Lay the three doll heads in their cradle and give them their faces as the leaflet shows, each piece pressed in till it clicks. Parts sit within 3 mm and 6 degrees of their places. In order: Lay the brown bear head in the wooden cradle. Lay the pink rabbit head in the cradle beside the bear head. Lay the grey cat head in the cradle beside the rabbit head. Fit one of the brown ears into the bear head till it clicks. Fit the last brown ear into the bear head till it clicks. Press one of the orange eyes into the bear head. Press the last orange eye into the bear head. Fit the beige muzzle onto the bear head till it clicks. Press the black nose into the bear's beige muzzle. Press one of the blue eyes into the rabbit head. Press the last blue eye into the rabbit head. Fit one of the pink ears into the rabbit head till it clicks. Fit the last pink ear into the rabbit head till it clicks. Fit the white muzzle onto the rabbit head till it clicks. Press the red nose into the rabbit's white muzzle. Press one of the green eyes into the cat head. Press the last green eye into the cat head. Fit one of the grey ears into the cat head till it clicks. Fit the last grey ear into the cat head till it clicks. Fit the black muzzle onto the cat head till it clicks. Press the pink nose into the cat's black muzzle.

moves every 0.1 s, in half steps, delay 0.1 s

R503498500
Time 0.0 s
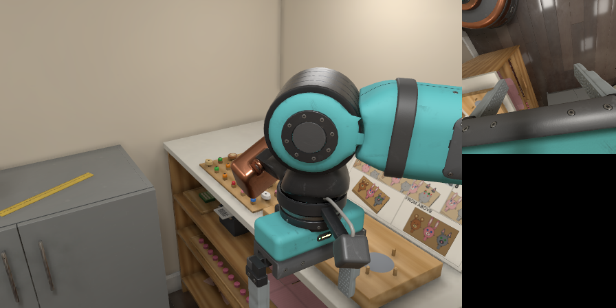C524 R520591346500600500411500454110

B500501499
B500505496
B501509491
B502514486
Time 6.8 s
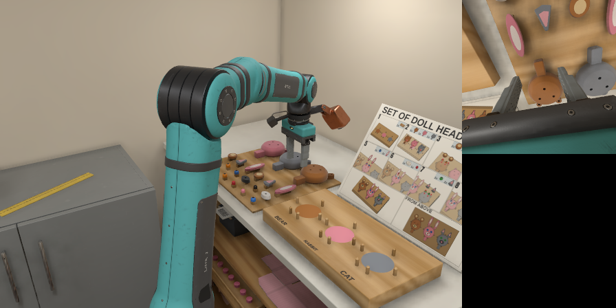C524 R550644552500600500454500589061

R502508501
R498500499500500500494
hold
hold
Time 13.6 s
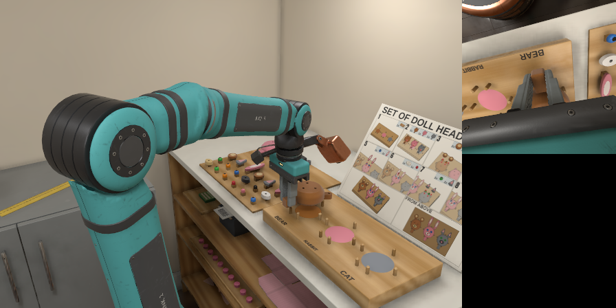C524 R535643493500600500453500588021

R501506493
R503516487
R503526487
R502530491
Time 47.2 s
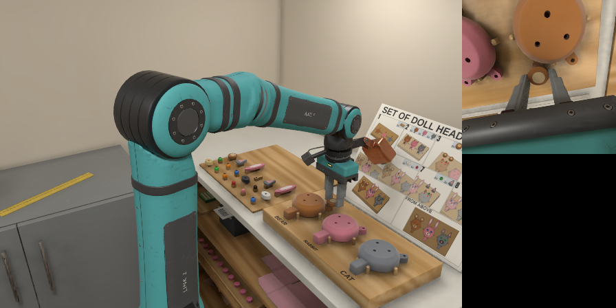C524 R567649501500600500453500588033

R500498497500502500506
R500496497
R498482499
R497470497
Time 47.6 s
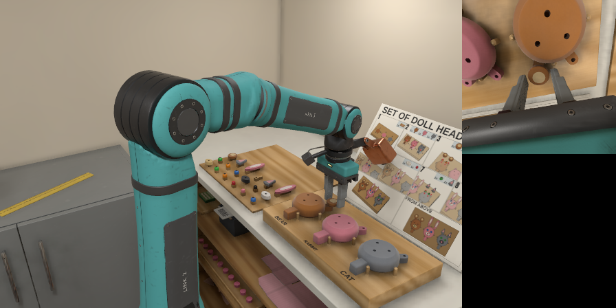C524 R568648500500600499454501589039

R490474494
R484488488
R485498490
hold
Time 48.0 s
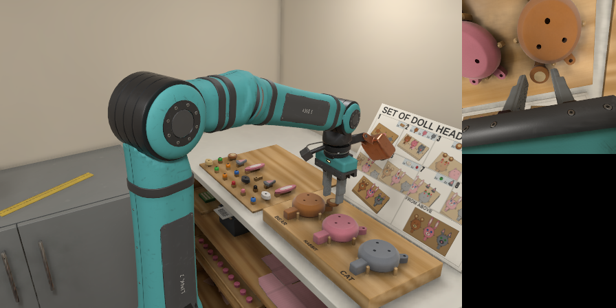C524 R566645499500600500454500589039

hold
R497498497500500500493
hold
hold
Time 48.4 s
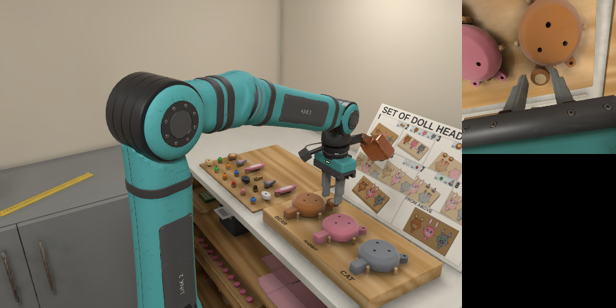C524 R565645499500600499454501589032

R500498497503500500493
hold
R500496497500500500493
R498496499
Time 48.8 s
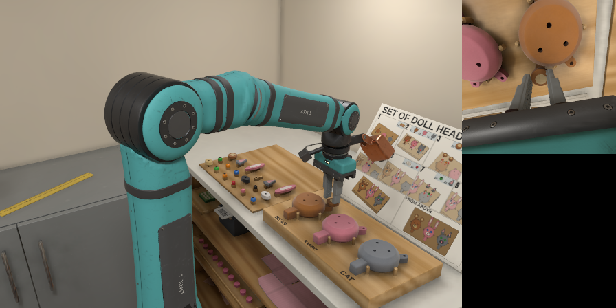C524 R565645499500600500454500589018

R498498499500500500493
R498498499
R498498499500500500496
hold
